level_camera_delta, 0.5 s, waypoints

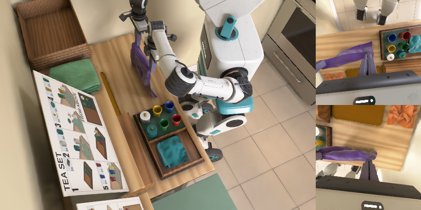R -81 996 942, -7 100 -3, -40 0 92, 2. L -4 995 769, -6 100 -3, 41 0 -91, 2. Base. Camera 1230, 2 87 49, 100 -3 0

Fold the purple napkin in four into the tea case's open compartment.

R500500500500500500498 L501500500500500500498 B500500500
